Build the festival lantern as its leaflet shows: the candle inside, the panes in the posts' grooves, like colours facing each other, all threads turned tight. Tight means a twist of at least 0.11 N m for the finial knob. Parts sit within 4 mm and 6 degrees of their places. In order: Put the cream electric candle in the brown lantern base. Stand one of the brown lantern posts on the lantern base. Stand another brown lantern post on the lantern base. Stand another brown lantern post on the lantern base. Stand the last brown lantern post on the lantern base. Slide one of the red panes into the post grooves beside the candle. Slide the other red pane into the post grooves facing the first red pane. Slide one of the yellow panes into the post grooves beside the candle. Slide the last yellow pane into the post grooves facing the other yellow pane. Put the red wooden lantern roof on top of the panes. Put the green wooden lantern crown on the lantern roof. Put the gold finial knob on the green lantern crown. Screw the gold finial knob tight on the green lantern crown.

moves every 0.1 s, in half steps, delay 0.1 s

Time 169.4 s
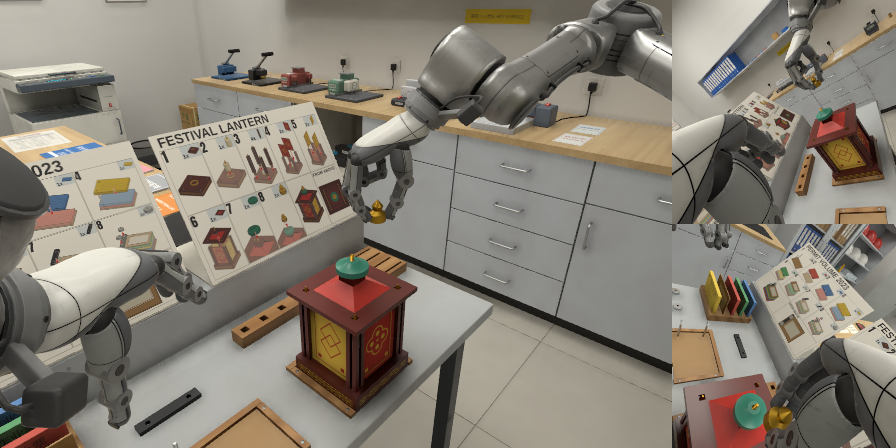C527 R513571401500600500400500497017t516533634i525566635m507565635r489547560e615516448 L459572329508594533478534409104t509510633i525388635m506387635r489387631e488520214

R480484493500464500500t500517495
R480492493500466500500t500517495
R478502492499468502500t500517495
R482524493499476502500t500517495e476518498
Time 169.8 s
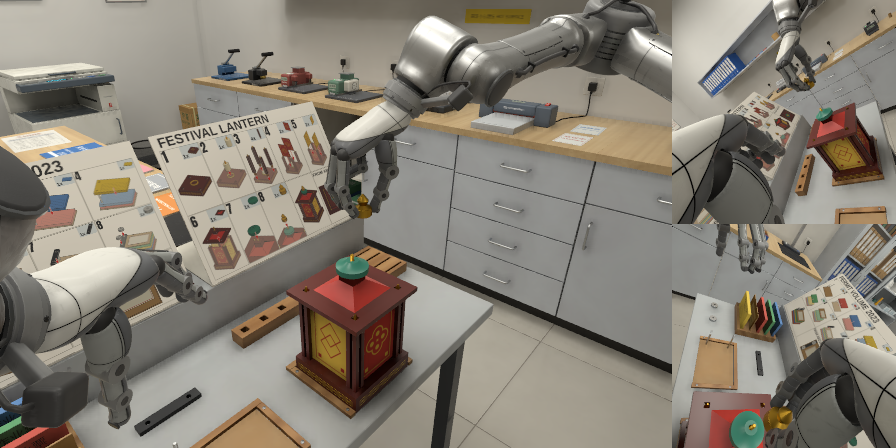C527 R507569400500600500404500471017t516533634i525566635m507565635r489547560e611517448 L459572329508594533478534409104t509510633i525388635m506387635r489387631e488520214

R485554496t500517495e476530501
R490566497t500517495
R498556499t500517495
R503534500t500517495
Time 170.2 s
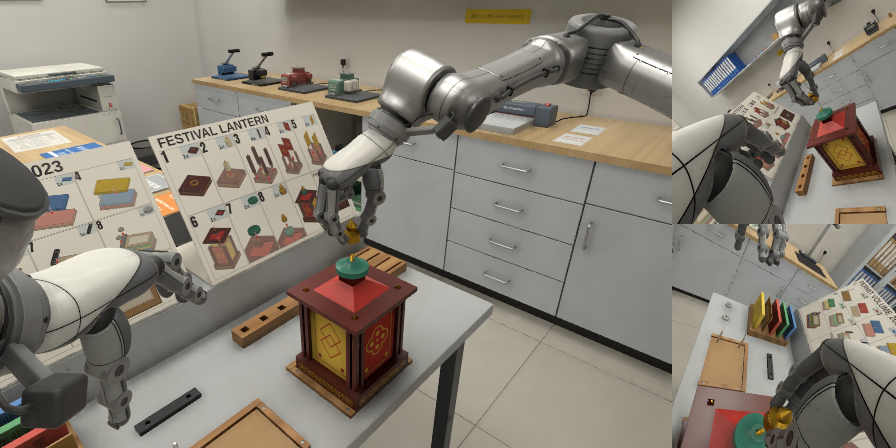C527 R504582399500600500406500467017t516533634i525566635m507565635r489547560e607523448 L459572329508594533478534408104t509510633i525388635m506387635r489387631e488520214

R506514500t500517495
Rt500517495
R503498500t499517495
Rt499517495
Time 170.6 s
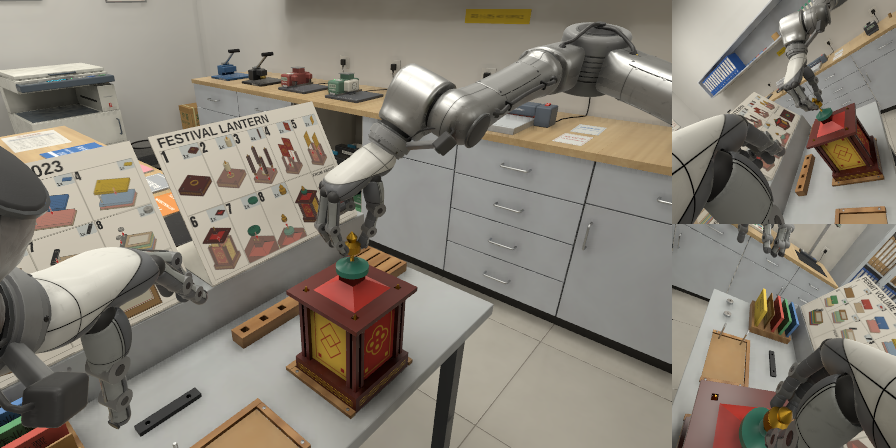C527 R504584399500600500406500467017t516533634i525566635m507565635r489547560e607525448 L459572329508594533478534409104t509510633i525388635m506387635r489387631e488520214

R503502500t499517495
R504508501t499517495
R504512501t499517495
R503514500t499517495
R503512500t499517495
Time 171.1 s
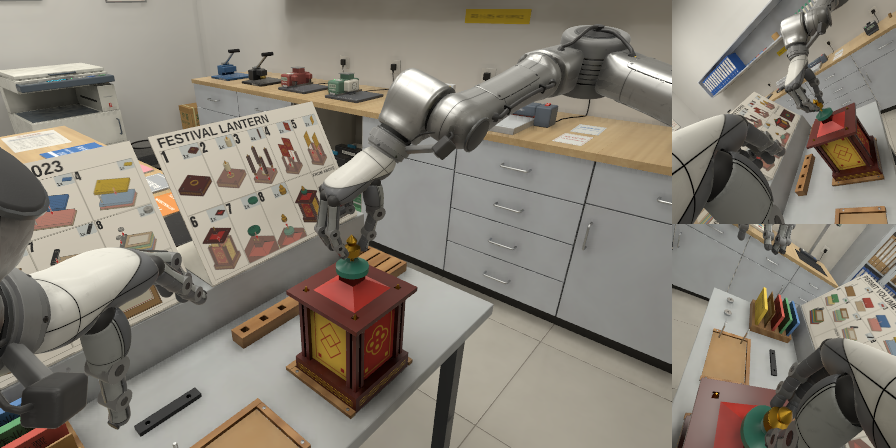C527 R504586399500600500406500467017t516533634i525566635m507565635r489547560e607527449 L459572329508594533478534409104t509510633i525388635m506387635r489387631e488520214

Rt499517495
Rt499517495
Rt499517495
Rt499517495
R503500500500512500500t499517495i499492498
